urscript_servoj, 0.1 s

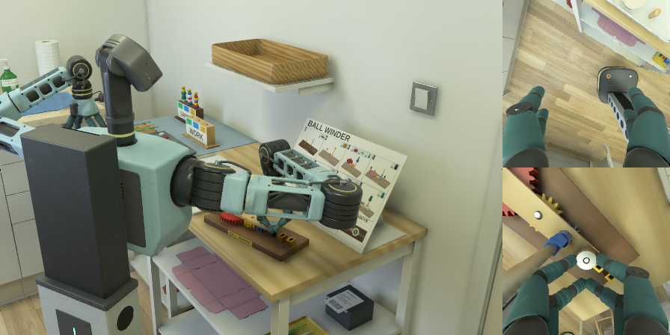R joints 71 70 -75 129 -96 93 -59, 371 -239 871, 0 0 -100, 47 -88 0, 21, tips 18 -18 130, 19 19 131, -19 5 126, -19 -6 126. L joints 80 96 -48 128 -68 114 -54, 302 370 1046, 0 0 -100, 0 -100 0, 112, tips 19 66 131, 19 -66 131, -19 -66 131, -19 66 131. Torso joints 626. Base. Camera -819 -806 1620, 81 43 -40, 47 -88 0
servoj([1.2472, 1.2137, -1.3030, 2.2568, -1.6831, 1.6156, -1.0304]) # right
rq_move(207) # right
set_thumb([0.018, -0.018, 0.130]) # right
set_index([0.019, 0.019, 0.131]) # right
set_middle([-0.019, 0.005, 0.126]) # right
set_ring([-0.019, -0.006, 0.126]) # right
servoj([1.3936, 1.6814, -0.8394, 2.2275, -1.1934, 1.9881, -0.9368]) # left
rq_move(0) # left
set_thumb([0.019, 0.066, 0.131]) # left
set_index([0.019, -0.066, 0.131]) # left
set_middle([-0.019, -0.066, 0.131]) # left
set_ring([-0.019, 0.066, 0.131]) # left
set_torso([0.626])
set_base([0.000, 0.000, 0.0000])

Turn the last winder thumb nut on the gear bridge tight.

servoj([1.2454, 1.2084, -1.2996, 2.2695, -1.6874, 1.6171, -0.7325]) # right
rq_move(241) # right
set_thumb([0.018, -0.004, 0.125]) # right
set_index([0.019, -0.003, 0.122]) # right
set_middle([-0.019, -0.002, 0.123]) # right
set_ring([-0.019, 0.001, 0.122]) # right
servoj([1.3940, 1.6809, -0.8387, 2.2274, -1.1929, 1.9892, -0.9360]) # left
set_base([0.000, 0.000, -0.0001])
